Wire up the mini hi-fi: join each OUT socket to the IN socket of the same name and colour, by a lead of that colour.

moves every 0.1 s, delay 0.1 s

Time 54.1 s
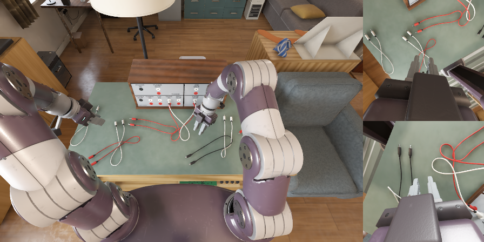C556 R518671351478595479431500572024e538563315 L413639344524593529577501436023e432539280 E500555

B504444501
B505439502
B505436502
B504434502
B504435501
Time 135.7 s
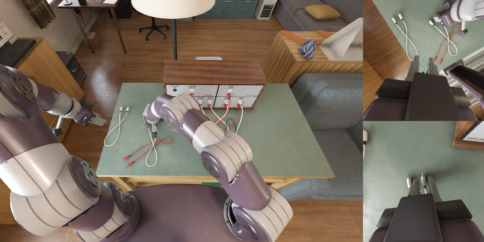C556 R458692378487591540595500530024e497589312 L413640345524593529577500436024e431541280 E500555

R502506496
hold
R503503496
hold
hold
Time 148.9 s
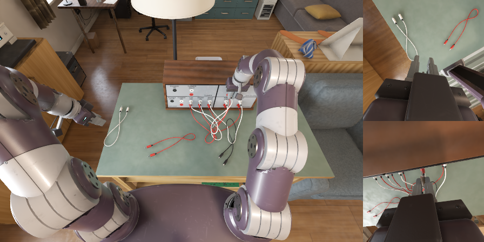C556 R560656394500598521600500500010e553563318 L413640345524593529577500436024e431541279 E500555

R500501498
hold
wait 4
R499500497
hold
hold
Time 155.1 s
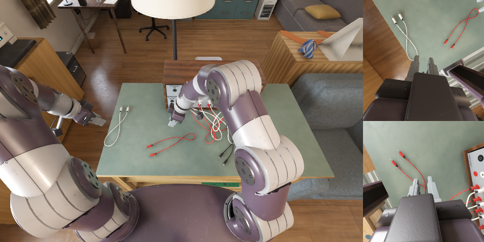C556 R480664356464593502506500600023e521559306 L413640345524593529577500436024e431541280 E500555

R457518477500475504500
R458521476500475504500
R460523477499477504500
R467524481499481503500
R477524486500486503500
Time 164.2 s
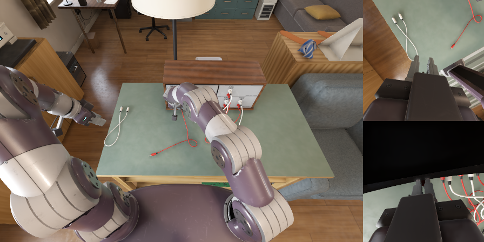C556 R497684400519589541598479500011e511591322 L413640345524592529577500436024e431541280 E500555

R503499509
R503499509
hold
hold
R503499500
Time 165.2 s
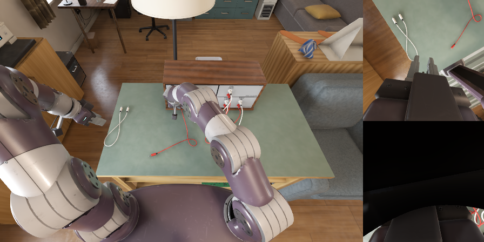C556 R497684401519589542598479500011e511591322 L413640345524593529577500436024e431541279 E500555

R503499495501501500513
hold
hold
R502500497500500499500
R501497495
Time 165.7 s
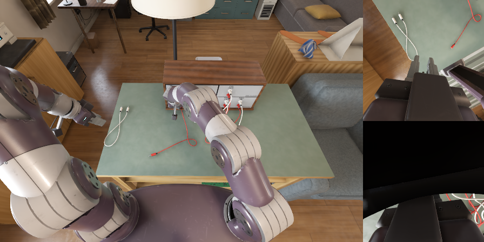C556 R497684401519589542598480499024e511591322 L413640345524593529577500436024e431541280 E500555

R499491492500500500500
R496483484499498501500
R493478475496495501500
R490478468493490500500
R487484465489484500500
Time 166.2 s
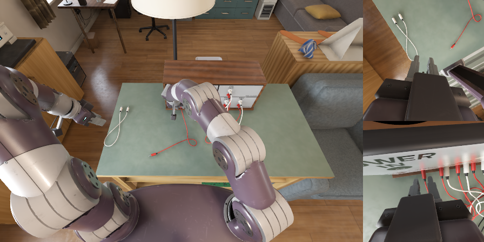C556 R494677394516590540598480506024e511579317 L413640345524593529577500436024e431541279 E500555

R484490465487480500500
R484495467486478499500
R484498469486477498500
R484500469488475498500
R484500468490474498500
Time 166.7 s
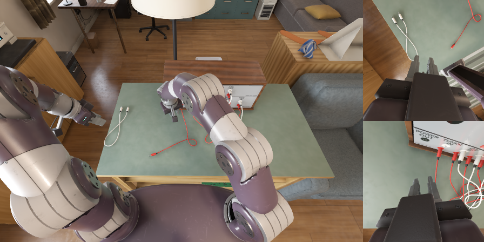C556 R485672377506597523587484547024e509572312 L413640345524593529577500436024e431541280 E500555

R484501467492473498500
R484501468494473499500
R484501467496472501500
R484501467497471503500
R485501467498471504500
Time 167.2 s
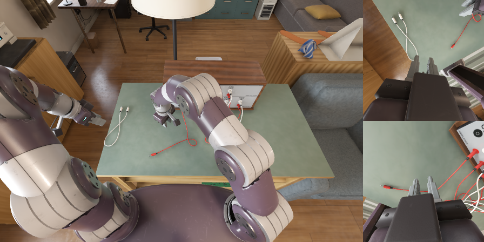C556 R476673361498599513552489585024e506567306 L413640345524593529577500436024e431541280 E500555

R485501467499471506500
R485500468499472508500
R486502469498472510500
R487503469497472511500
R487505470496473512500
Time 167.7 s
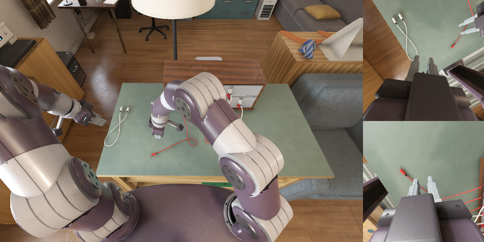C556 R468673346482598507508494599024e507563302 L413640345524593529577500436024e431541280 E500555

R487507470495473513500
R489511473495476512500
R492514478495481510500
R495516484496487507500e497525520
R497516490497492505500e496524519
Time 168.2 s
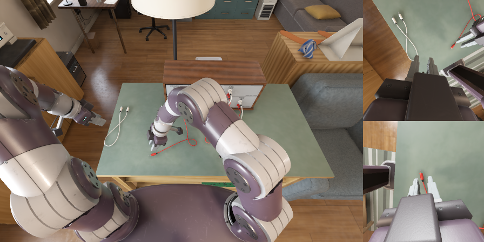C556 R462679332464592486463499593024e507569304 L413640345524593529577500436024e431541280 E500555

R499513494e497521516
R501508496e499516513
R501503498500500501500e500512511
Re500511511
hold
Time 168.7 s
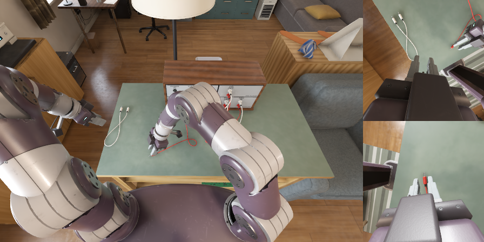C556 R461683330462591482458500591024e507572305 L413640345524593529577500436024e431541280 E500555

hold
hold
R502507499500503500496
R503515499500506500500
R503519499500505501500
R502518499500503501500
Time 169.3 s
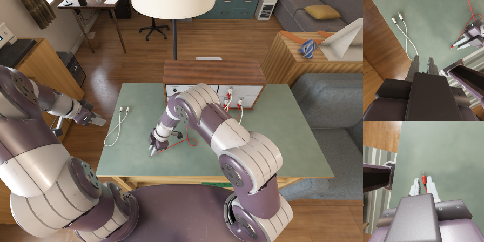C556 R461687331461591484463500593020e506576307 L413641345524593529577500436024e431541280 E500555

R501514499500502500500
R501510498
R501508497
R501507497501500501500
hold
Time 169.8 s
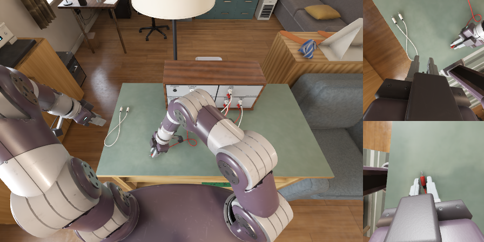C556 R462694331461591485465500594019e505581308 L413641345524593529577500436024e431541280 E500555

R501503498
hold
hold
R501503498500500500481
hold
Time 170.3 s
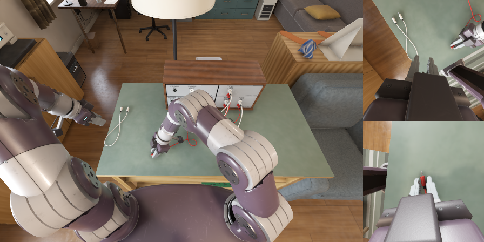C556 R462694331460591485465500594019e506581308 L413641345524593529577500436024e431541280 E500555

hold
hold
hold
hold
R502494497500501500500
R503484498500502500500
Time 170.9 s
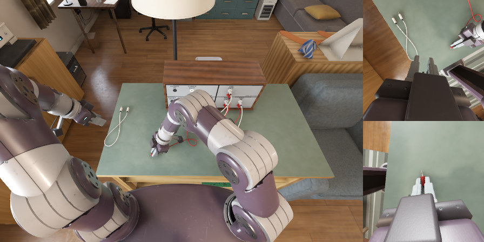C556 R462693331460591486465499594010e506580307 L413641345524593529577500436024e431541280 E500555

R505474503499506500500
R510469508497512500500
R515469514496518499500
R519471519496523499500
R520476521495525500500
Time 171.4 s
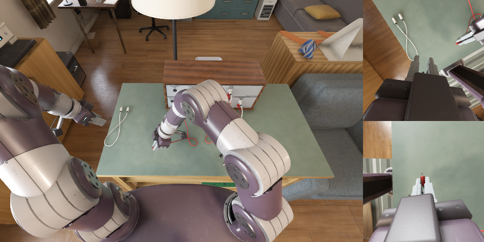C556 R466680335459590490482503598010e511569305 L413641345524593529577500436024e431541280 E500555

R521480522495526500500
R523484522495526500500
R523485522495526501500
R523487521495526502500
R523487522496527502500
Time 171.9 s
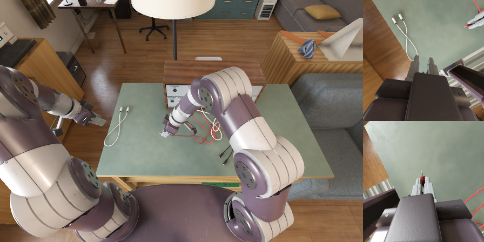C556 R478669349456590503534513593010e522560305 L413641345524593529577500436024e431541280 E500555

R524488521496527502500
R524488521496526503500
R525488521497526504500
R525489520497527504500
R524490520497527504500
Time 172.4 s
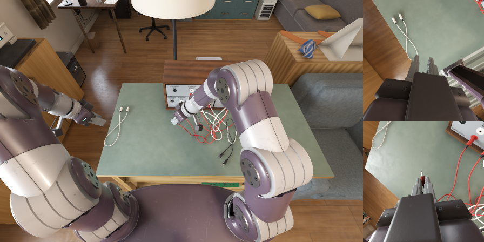C556 R491661362456588519574523564010e530556305 L413641345524593529577500436024e431541280 E500555

R525490521497526504500
R525492523498526504500
R525495524499526504500
R524501529499525504500
R522507533500523504500
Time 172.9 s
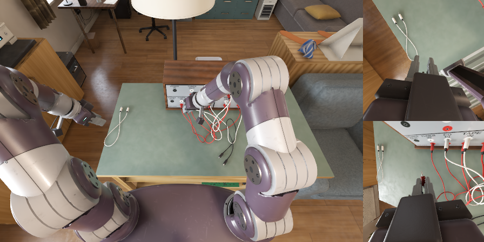C556 R504657376463586535593532520010e535555307 L413641345524593529577500436024e431541280 E500555

R516513533501517503500
R509515529501509502500
R504512521501504501500
R502508513
R501504506
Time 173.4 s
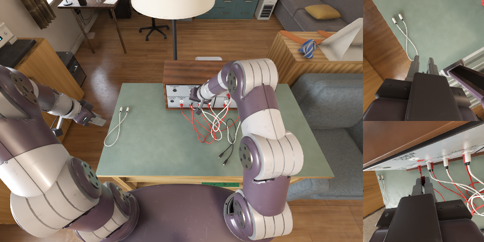C556 R510662392468585542593536499010e536563315 L413641345524593529577500436024e431541279 E500555

R500502501
R500501498
hold
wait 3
R500502497
hold
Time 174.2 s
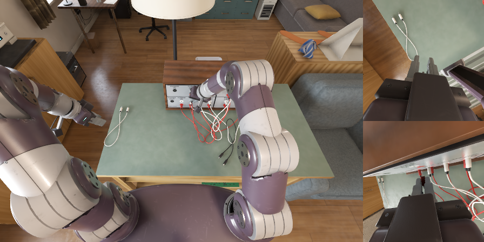C556 R510663395468585542593536499010e536564317 L413641345524593529577500436024e431541280 E500555

hold
R501501496
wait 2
R502501498
R502501500
R502501501
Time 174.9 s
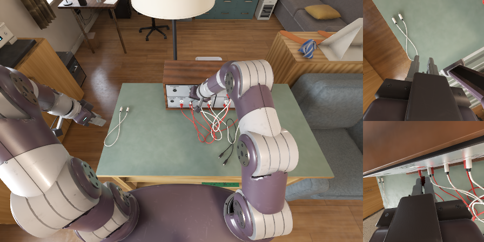C556 R510663395468585542593536500010e536564317 L413641345524593529577500436024e431541280 E500555

R501500501
R501500501
R501501500
R501501500
R501501499
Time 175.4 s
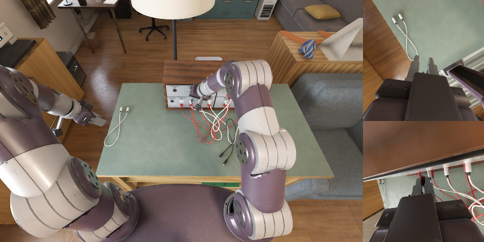C556 R510663398468585542593536500010e536565318 L413641345524593529577500436024e431541280 E500555

R501501499
hold
hold
R501501501
R501501504
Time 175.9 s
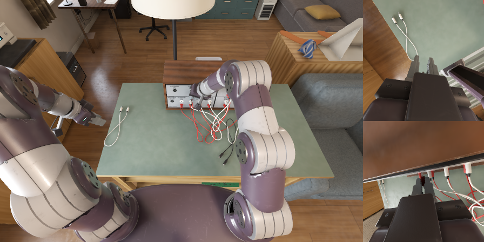C556 R510663399468585542593536500010e536566319 L413641345524593529577500436024e431541280 E500555

R501501506501500500500
R501501506
R501500507
R501500508
hold
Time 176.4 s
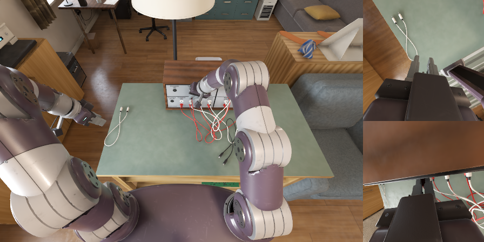C556 R510663402467585541593536500011e536568321 L413640345524592529577500436024e431541281 E500555

R501500503
R501500500
R501501497
R501501495
hold
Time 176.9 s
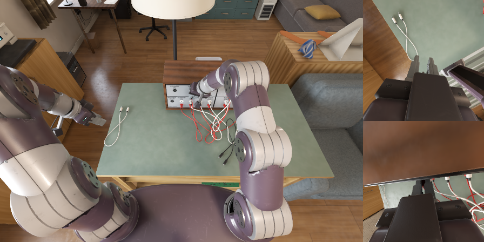C556 R510663401468585542593536500011e536567320 L413641345524593529577500436024e431541280 E500555

R501501495
hold
hold
R501501495500500500513
R501500494 L500500498
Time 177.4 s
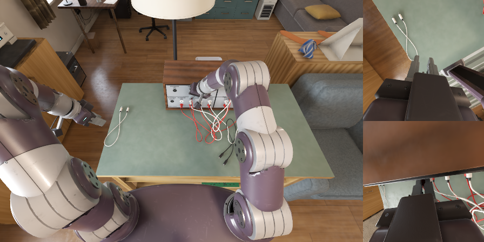C556 R510663400468585542594535500018e536567319 L413641345524593529577500436024e431541279 E500555

R503495492 L500503504500498500500
R506488489 L501508512500495500500
R512482482500498500500 L502514522501492500500
R518479474500496499500 L501519531501490500500
R528479468500493497500 L501524540501487499500
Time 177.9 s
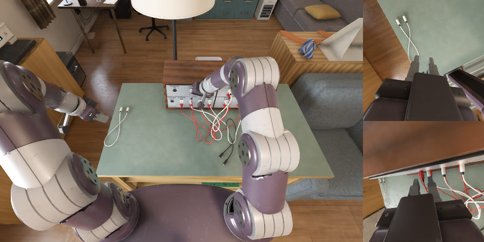C556 R515655394468585542594534502024e539559313 L413646355521593531583500444024e429545287 E500555

R536482464500490496500 L502527546502484499500
R541486463499489495500 L502529548502483500500
R544489464499487494500 L502530548502483500500
R545491465500486493500 L502531548503483500500
R545493466500486493500 L502533547503484501500
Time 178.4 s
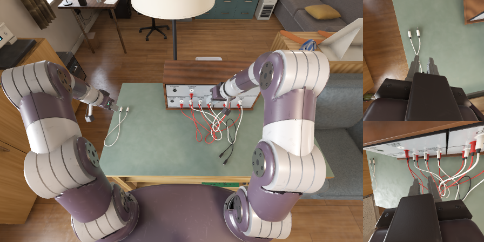C556 R536647376469588536594525522024e549548300 L413662381512592537596499471024e427560307 E500555

R545494466500486493500 L501534545502484501500
R546494466501486492500 L501536542502485500500
R546494466501486492500 L501534533503488500500
R545495466501486493500 L501529522503491501500
R546495466502486493500 L501522512502494501500
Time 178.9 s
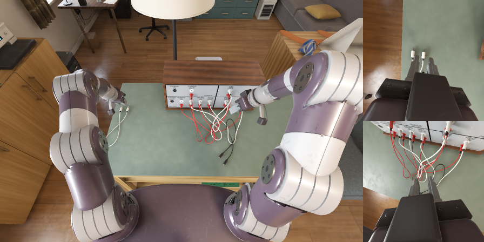C556 R558644361472591531589512544024e556543291 L413678400503591541600500493024e428576321 E500555

R545495467502487493500 L500516505
R539496471502489494500 L500510500502499500500
R531497477501491495500 L500506498
R522498483501493496500
R515499488500495497500
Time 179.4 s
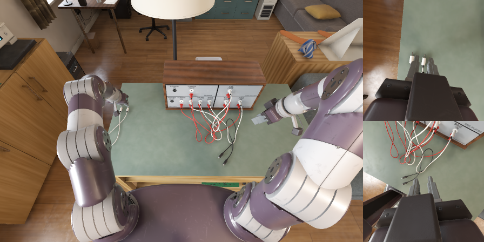C556 R578641346475592530578501563024e563541282 L413685404501591542600500498024e428584325 E500555

R509500493
R504501496500499499500
R502501497
hold
hold
hold
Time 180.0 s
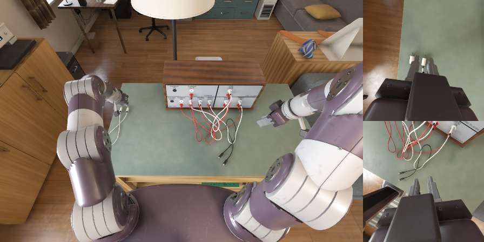C556 R581641345476593529577500564024e564541281 L413685404501591542600501498024e428584325 E500555

hold
hold
R500501497
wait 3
L503507493500499500500
L505515490
L504519490500499499500
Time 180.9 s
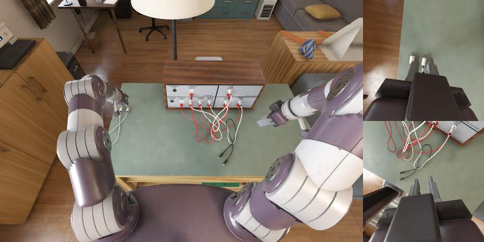C556 R581641345476593529577500564024e564541281 L414687403500591542600501499024e429585325 E500555

L503519492500499499500
L501515494
L501511495
L501507496
L501506496
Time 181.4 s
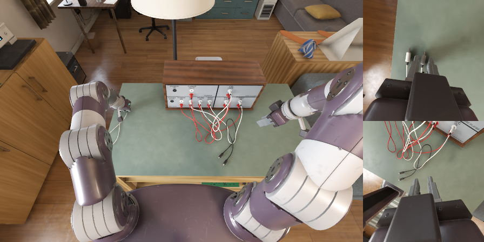C556 R581641345476593529577500564024e564541281 L415695401500591541600500500024e428590326 E500555

hold
hold
hold
L500503496500500500476
hold
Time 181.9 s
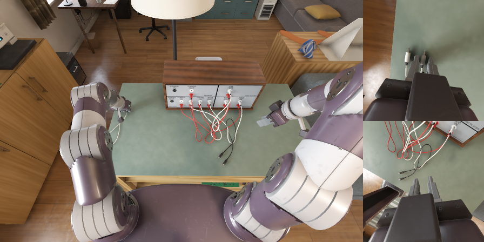C556 R581641345476593529577500564024e564541281 L415695401500591541600500500023e429591327 E500555

L499503496
L499503496501500499500
L499502496
L500494496500500500500
L503483495
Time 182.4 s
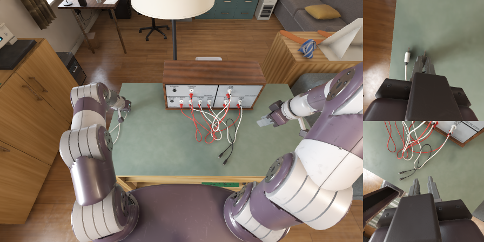C556 R581641345476593529577500564024e564541281 L415695401500591542600500500011e429590326 E500555

L509470494
L516462491
L526456489
L535453488
L541456486
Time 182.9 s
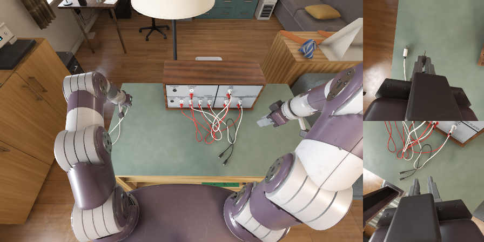C556 R581641345476593529577500564024e564541281 L421679399499591542600501500011e434575322 E500555

L545460484
L549465483499500500500
L552469482
L555476482
L557485481
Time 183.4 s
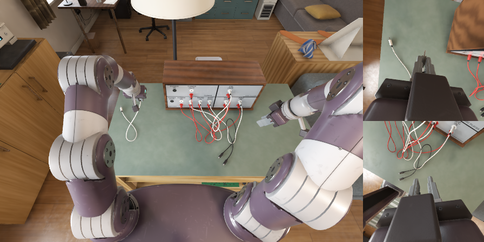C556 R581641345476593529577500564024e564541281 L449657391499591542600501500011e451555309 E500555

L558496481500499499500
L559506481
L558518483
L554528487500500500500
L548538494
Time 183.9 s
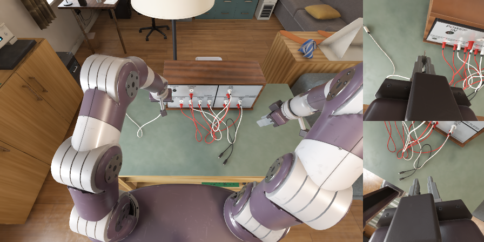C556 R580641345476593529577500564024e563541281 L480659383500591542600500501011e467557307 E500555

L541543502
L528538512
L514529518
L505518517
L500509512
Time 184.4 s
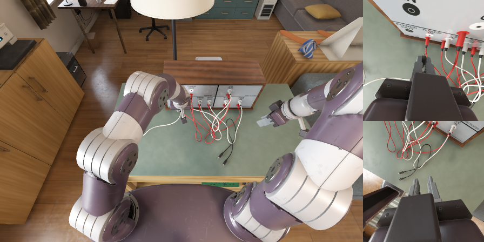C556 R580641345476593529577500564024e563541281 L495678389499591541600500501011e476574316 E500555

L499503507
L499501502
L499501499
hold
hold
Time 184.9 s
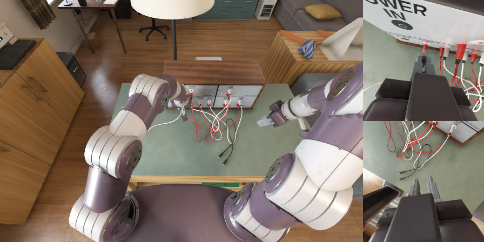C556 R580641345476593529577500564024e563541281 L496679393500591541600500501011e476576318 E500555

hold
L499500502
L499500507
L499500506
L499500503
